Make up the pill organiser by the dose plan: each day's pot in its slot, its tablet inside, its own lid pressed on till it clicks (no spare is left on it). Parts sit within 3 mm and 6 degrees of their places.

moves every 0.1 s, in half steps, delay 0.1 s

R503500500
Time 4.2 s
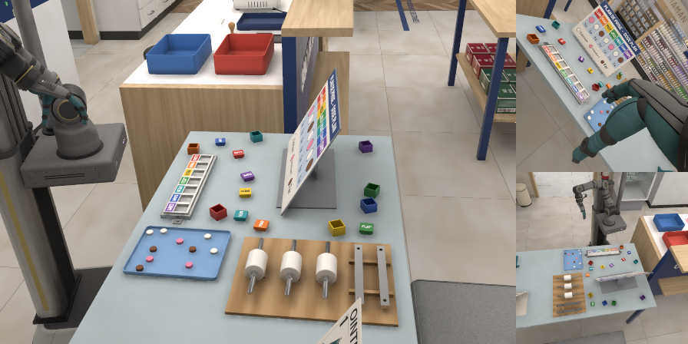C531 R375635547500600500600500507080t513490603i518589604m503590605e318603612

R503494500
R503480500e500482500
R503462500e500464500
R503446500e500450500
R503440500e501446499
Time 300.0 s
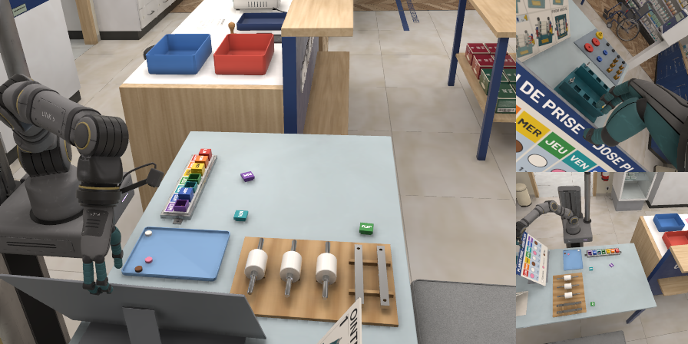C531 R439640406503599514480514403034t513516604i518562605m503563605e385594481

R503550521t500503500i500497500m500497500
R505538520t501510499i500493499m500496500
R502522511t500496501i500502501m500499501
R503510506
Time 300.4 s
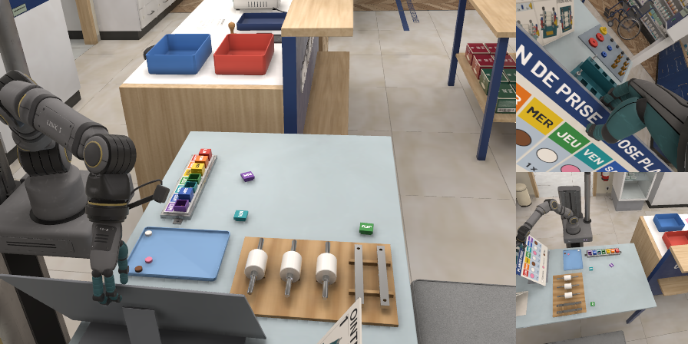C531 R439647410503599514480514403021t513524604i518556605m503559605e383593482

R501502501
Rt500502500i500497500m500497500
Rt500505500i500494500m500494500
Ri500494500
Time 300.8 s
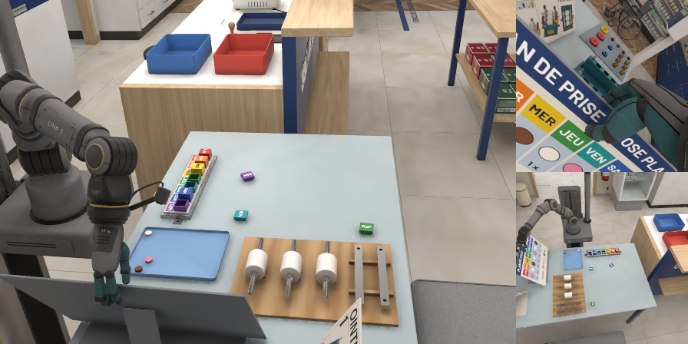C531 R439648410503599514480514403024t513521604i518558606m503558605e383593482

Rt500504500i500494500m500494500
Rt500504500i500494500m500494500
Ri500493500m500494500
Rt499504500i500493499m500494499
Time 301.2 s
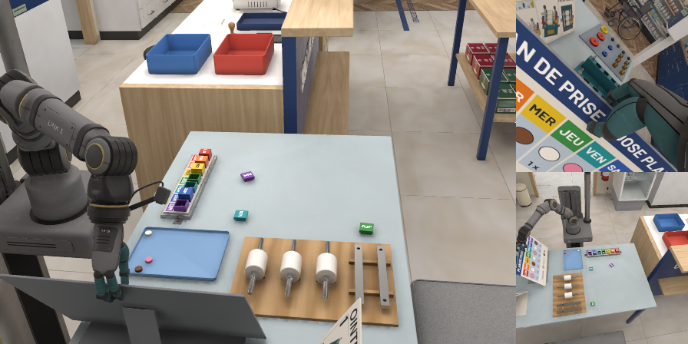C531 R439648410503599514480514403012t513526604i518550606m503551606e383592482

Rt499504500i500493499m500494499
Rt500504500i500498500m500496500
Rt500504500m501500500
Rt500502500i500499500m500499500
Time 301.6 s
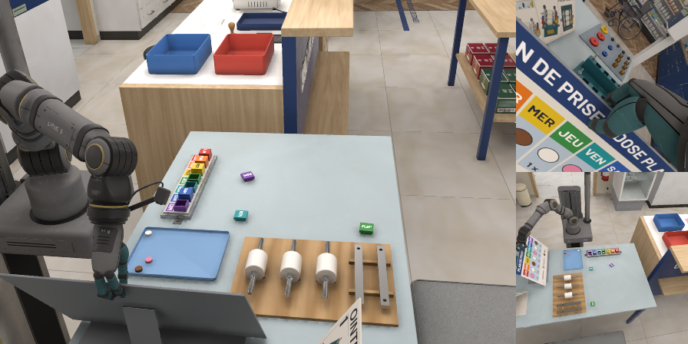C531 R439648410503599514480514403003t513530605i518546606m503546606e383593482

Rt501512496i499490496m500495497
Rt503523489i498481491m500490495
Rt505531482i498476487m501487493
Ri498478488
Rt504530483i497478488
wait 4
R500496500
hold
hold
R501494504497498500500
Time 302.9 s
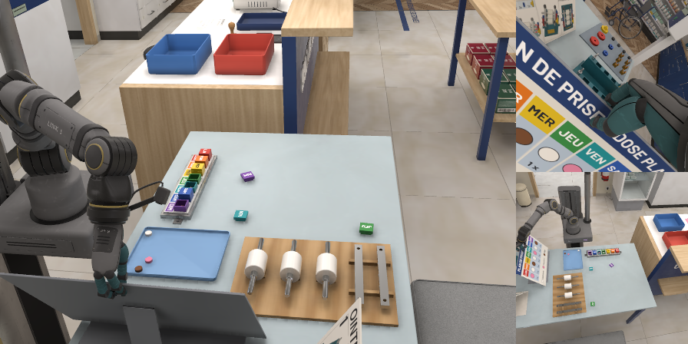C531 R439648410503599514480515403000t513533604i518543605m503544605e383593482

R504488510
R505482520497498500500
R506480530
R505474538
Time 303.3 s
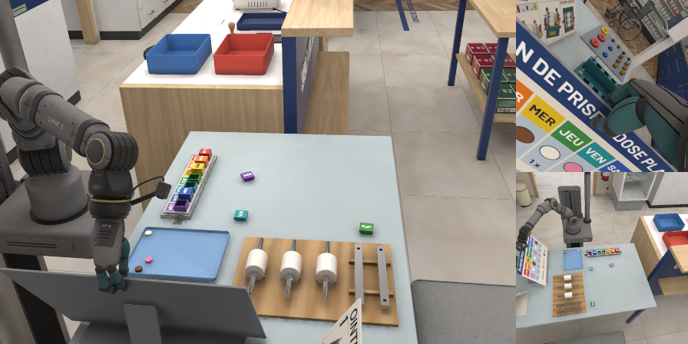C531 R440645413503599513481514403000t513533604i518543605m503544605e382591484

R507472546
R508472553
R509472557
R510474558
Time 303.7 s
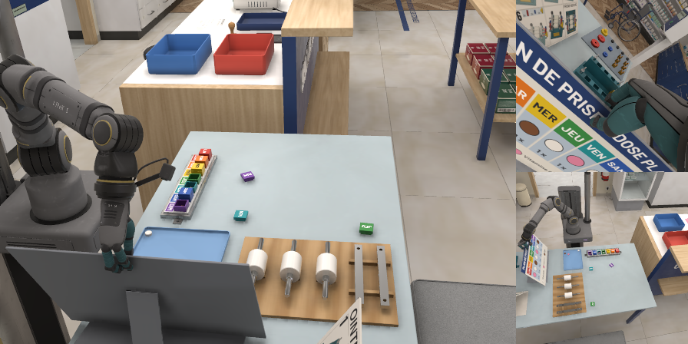C531 R441641421503599513481513403000t513533604i518543605m503544605e381586490

R510476558
R510480556
R508482550
R505480538
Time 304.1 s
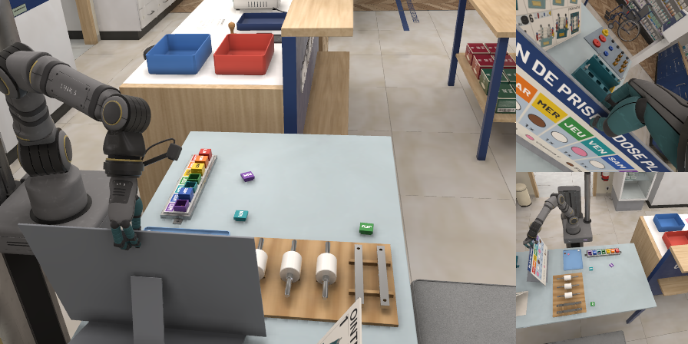C531 R443638431503599513481513403000t512532604i518542605m503543605e380583497

R503476527
R502464514
R503454506
R500440500
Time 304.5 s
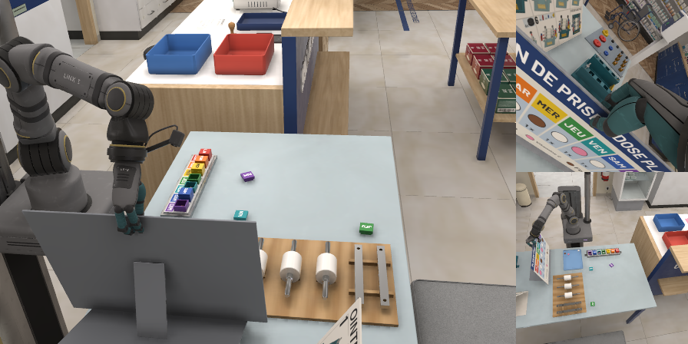C531 R443633435503599513481513403000t512532604i518542605m503543605e380582500

R500430500e499502493
R501422501
R506420503
R519426512500494500500
